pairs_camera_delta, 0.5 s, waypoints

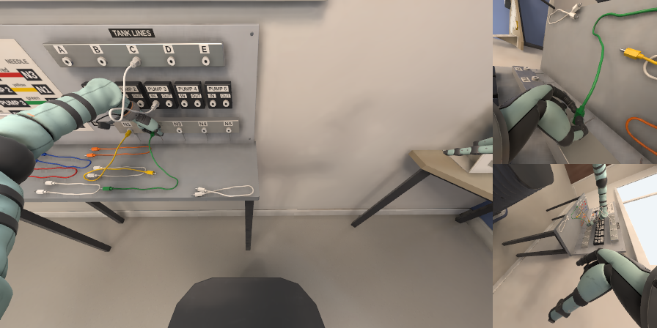R 443 -14 309, 12 24 96, -97 -20 17, 60, tips 13 -11 103, 13 89 104, 5 36 63. L -371 -124 659, -29 21 93, -94 -27 -23, 4, tips 17 -27 91, 16 -49 92, 6 -38 52. Base. Head 0 43. Camera 1380, 0 -65 -76

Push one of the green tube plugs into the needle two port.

R: position x=+0 y=+0 z=+0 rotation rx=+0.0 ry=+0.0 rz=+0.0 grip=+1 thumb thumb_x=+0 thumb_y=+0 thumb_z=+0 index index_x=+1 index_y=+0 index_z=+0 middle middle_x=+0 middle_y=-1 middle_z=+0 | L: position x=+0 y=-1 z=+1 rotation rx=+0.0 ry=+0.1 rz=+0.1 grip=+4 thumb thumb_x=+0 thumb_y=+3 thumb_z=+0 index index_x=-2 index_y=-3 index_z=-1 middle middle_x=+0 middle_y=+0 middle_z=+0 | base forward=+0 left=+0 turn_left=+0.0
